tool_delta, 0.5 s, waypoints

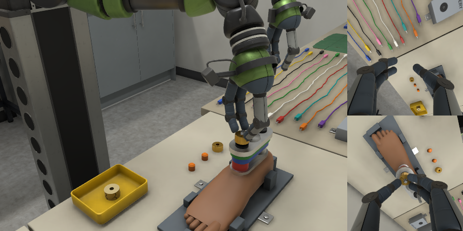R 118 302 515, -3 100 7, -36 -7 93, 13, tips 0 -16 146, 12 13 145, -12 14 147. L 261 273 798, 0 100 0, 28 0 -96, 33, tips 0 25 145, 12 -24 147, -12 -25 147. Base. Camera 464, -2 47 88, 100 4 0

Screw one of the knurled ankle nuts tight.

R501501508501490644501t500502499i500504504m500500500 L501500500500500500501t500501500i500500500m500500500 B500500500
